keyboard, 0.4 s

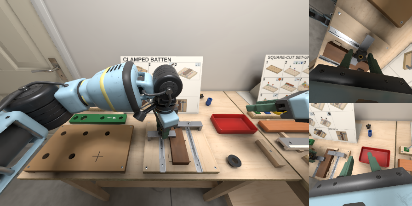R 339 228 255, -27 70 66, 93 0 38, 42. L 29 337 237, -1 100 1, -35 -1 94, 44. Base. Head 0 40. Camera 421, 0 64 77, 100 0 0

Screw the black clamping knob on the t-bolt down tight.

L> q2 z5
